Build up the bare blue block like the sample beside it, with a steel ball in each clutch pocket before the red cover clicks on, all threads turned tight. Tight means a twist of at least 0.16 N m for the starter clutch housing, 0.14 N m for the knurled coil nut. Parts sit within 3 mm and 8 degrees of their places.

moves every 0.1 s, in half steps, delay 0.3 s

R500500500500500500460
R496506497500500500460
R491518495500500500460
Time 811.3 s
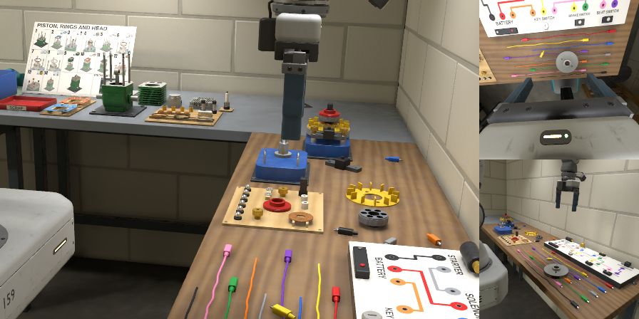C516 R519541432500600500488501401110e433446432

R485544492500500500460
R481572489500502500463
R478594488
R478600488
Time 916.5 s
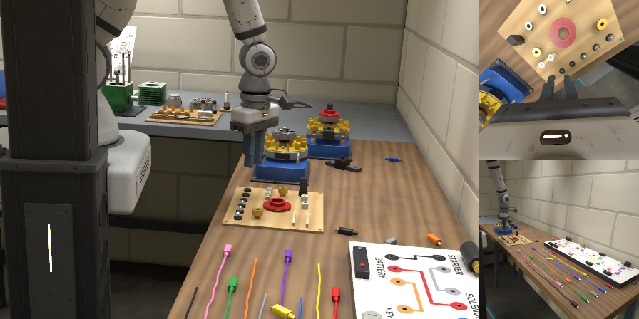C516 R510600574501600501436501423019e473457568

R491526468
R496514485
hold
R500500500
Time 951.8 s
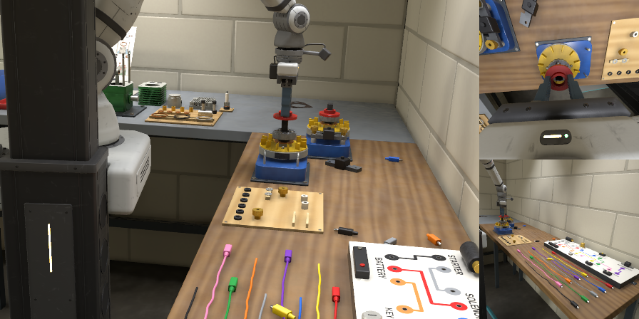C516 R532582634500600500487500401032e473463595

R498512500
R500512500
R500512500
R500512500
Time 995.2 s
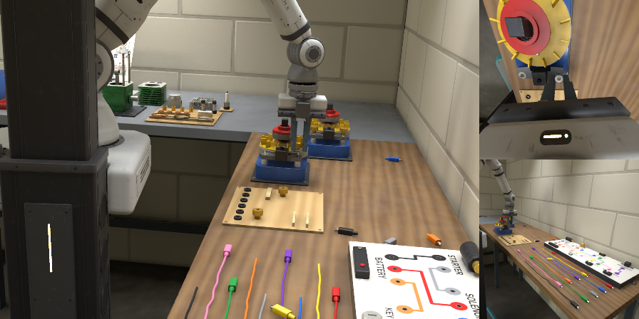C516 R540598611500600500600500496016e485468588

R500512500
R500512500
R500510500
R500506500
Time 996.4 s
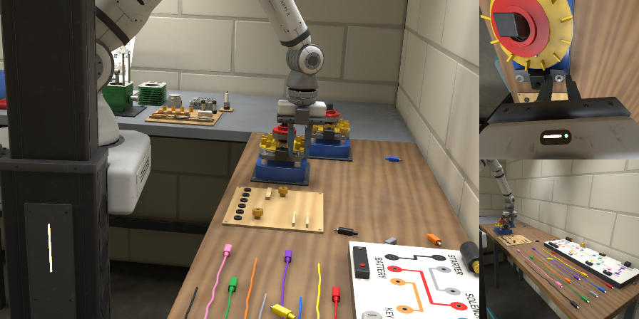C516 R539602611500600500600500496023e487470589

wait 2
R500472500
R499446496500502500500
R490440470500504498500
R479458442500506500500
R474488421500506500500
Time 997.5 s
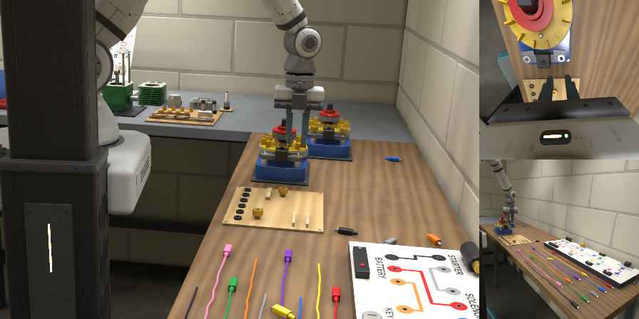C516 R536592600501600501600499492023e479462580

R482544447498504500500
R489536466
R493528481
R497516491
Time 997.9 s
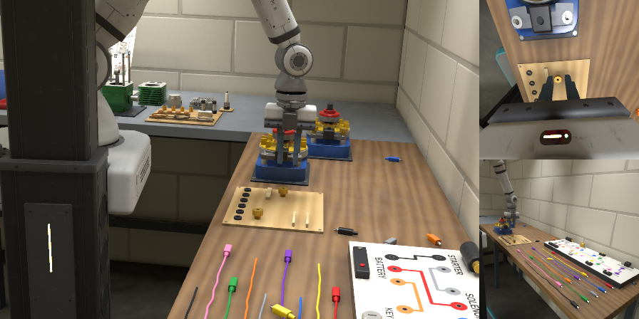C516 R531601585501600501599499489023e483464574

hold
hold
hold
hold
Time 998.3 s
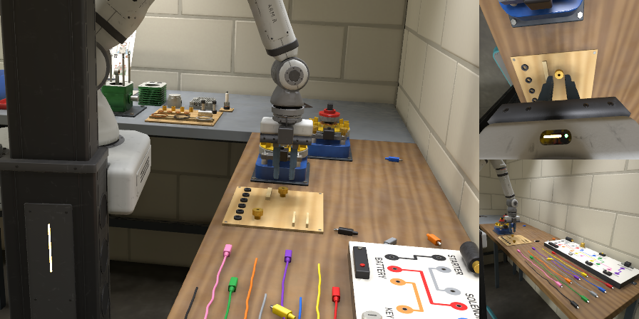C516 R529606581501600500599499488023e486466573

R500520500500500500506
R500538500
R500540500
R502526500
R500512500
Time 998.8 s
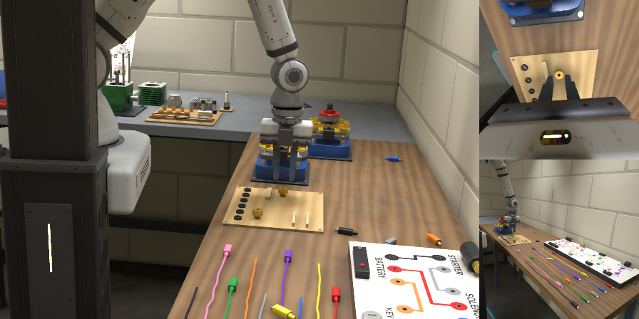C516 R529609581501600500599499488028e489468573

hold
hold
hold
R500500500500500502471
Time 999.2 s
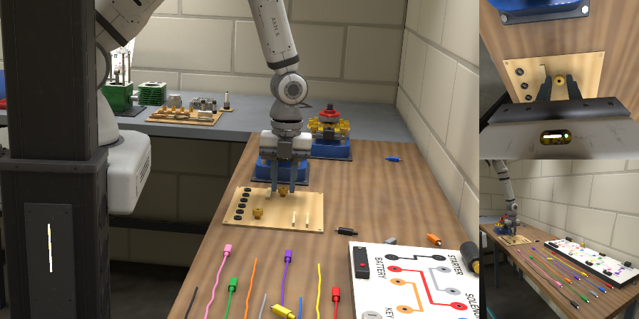C516 R529614581501600500599499488029e491470574

R500500500
hold
hold
hold
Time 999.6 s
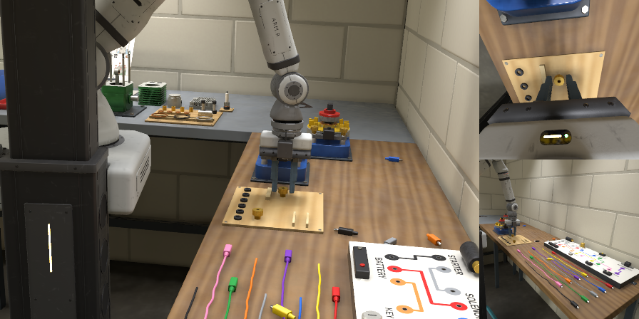C516 R529614581500600500599500488020e491470574

hold
R496474510
R492448523
R487430547
R482430564
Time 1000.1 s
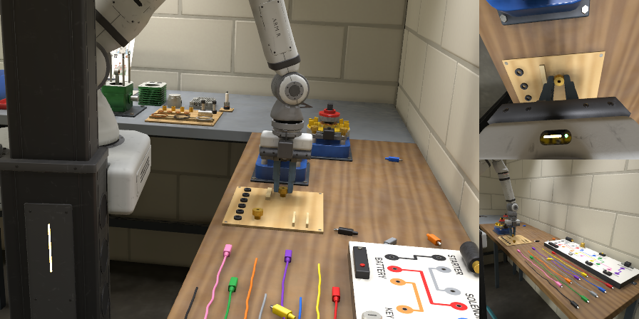C516 R529613581500600500599500488019e490470574

R480434578
R477438581
R475446585502500500500
R476458587
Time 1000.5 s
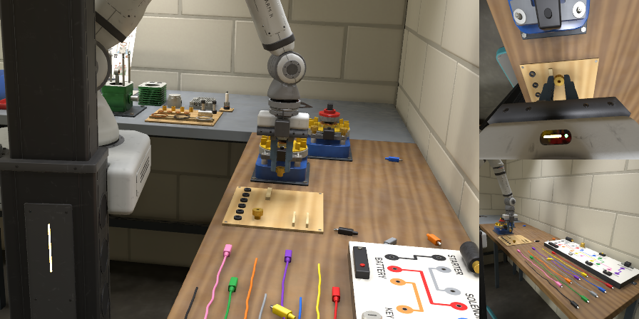C516 R527600591500600500599500488019e479461579

R478482579
R482506564
R490522537
R498526516
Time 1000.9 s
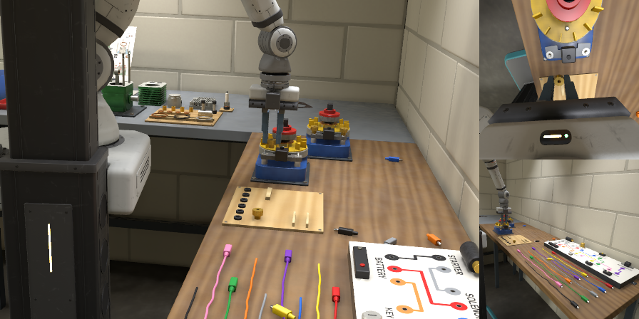C516 R521590608500600500599500488019e470458585

R500518502
hold
hold
hold
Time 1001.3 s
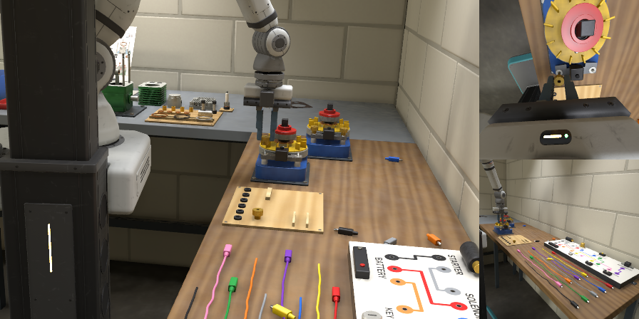C516 R520594615500600500599500488019e473460589

hold
R500502500
R500504500
R500508500
R500510500
R500510500
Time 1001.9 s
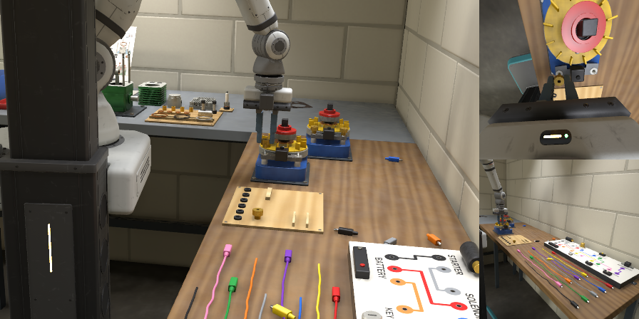C516 R520595614500600501599500488019e473460589

R500510500
R500510500
R500508500
hold
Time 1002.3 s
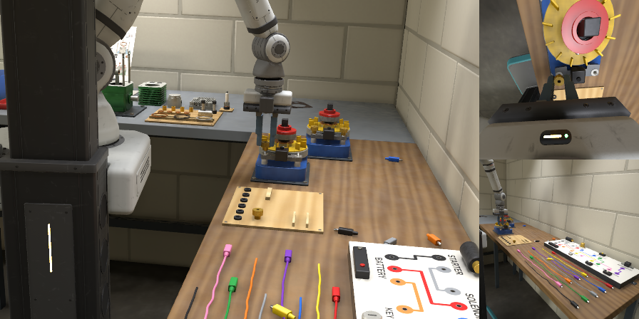C516 R520597614500600501599500488019e474461589

hold
R500504500500544500500
R500504500500588500500
R500504500500612500500
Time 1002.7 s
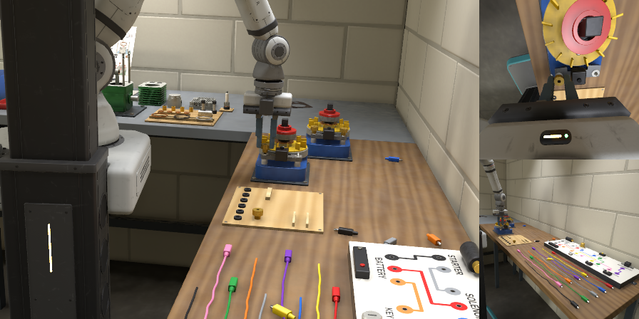C516 R520598614500600500599500488019e475462590

R500504500500612500500
R500504500500612500500
R500504500500614500500
R500504500500614500500
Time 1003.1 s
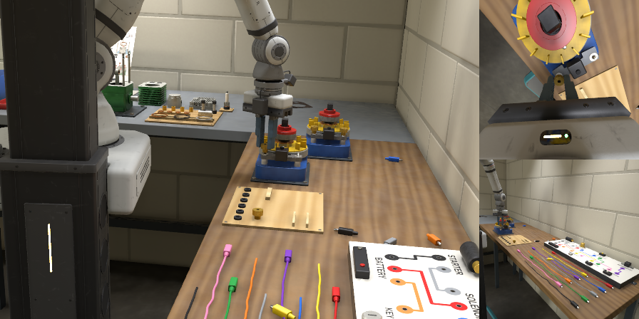C516 R520598614500600501571500429019e475462590

R500504500500614500500
R500504500500614500500
R500504500500614500500
R500504500500614500500
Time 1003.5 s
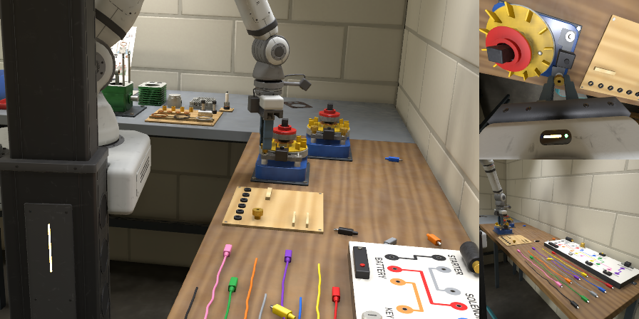C516 R520598614500600501501501400019e475462590

R500504500500614500500
R500504500500614500500
R500504500500614500500
R500504500500614500500
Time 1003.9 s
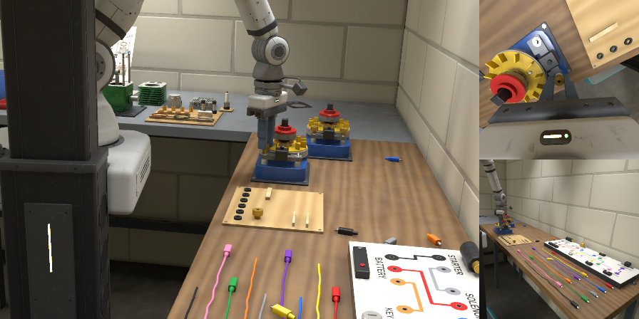C516 R520598614500600500431501428019e475462590

R500504500500614500500
R500504500500614500500
R500504500500614500500
R500504500500614500500
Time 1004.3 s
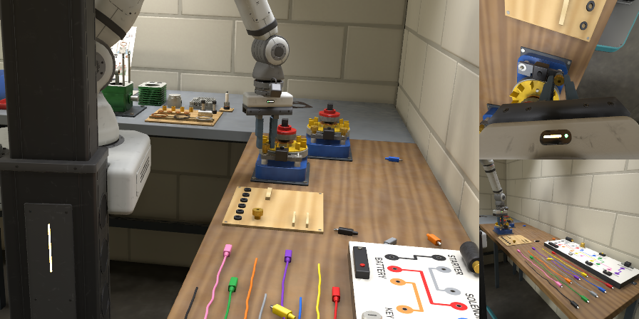C516 R520598614500600500400500497019e475462590

R500504500500606500500
R500504500500570500500
R500504500500530500500
hold
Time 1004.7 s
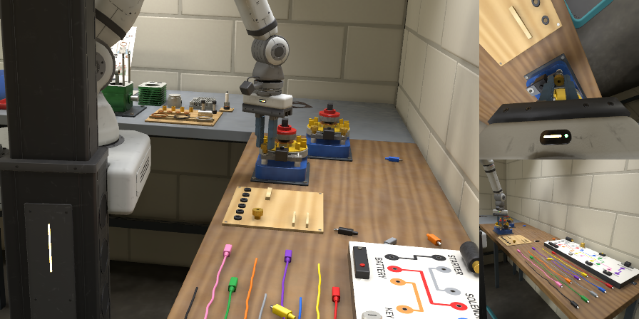C516 R520598614500600500425500567019e475462590

hold
R500500500
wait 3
R500500500500500500510
R500500500500500500505
